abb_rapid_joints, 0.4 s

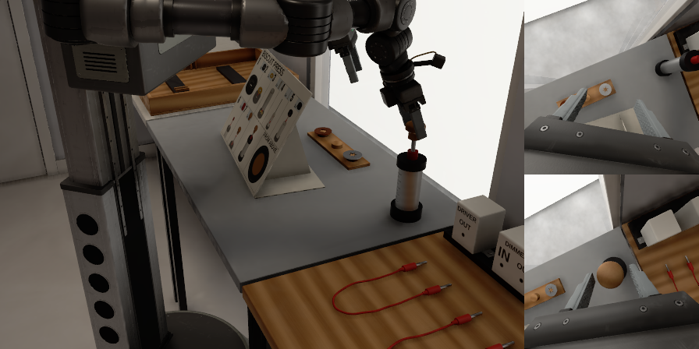R joints 85 -15 -90 52 -70 -17 -55, 617 128 230, 32 18 -93, 48 -88 0, 62. L joints 109 57 -118 137 -71 -21 -9, 441 355 268, 34 3 -94, 9 -100 0, 84. Torso joints 878. Base. Camera 689 -1084 748, -30 83 -47, 95 32 -2
T_ROB_R: MoveAbsJ [84.7,-14.6,-90.3,52.2,-70.0,-17.2,-55.3], vmax, fine, tool0;
T_ROB_R: g_MoveTo 62.1;
T_ROB_L: MoveAbsJ [109.4,57.1,-118.5,136.5,-71.1,-21.1,-9.0], vmax, fine, tool0;
T_ROB_L: g_MoveTo 84.1;
Set_torso [878.1];
Set_base [0.0,0.0,0.0];

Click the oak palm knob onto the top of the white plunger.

T_ROB_R: MoveAbsJ [87.9,-5.7,-90.7,74.1,-73.4,-16.6,-47.5], vmax, fine, tool0;
T_ROB_L: MoveAbsJ [109.2,56.9,-118.5,136.5,-71.1,-21.4,-8.8], vmax, fine, tool0;
Set_torso [879.5];
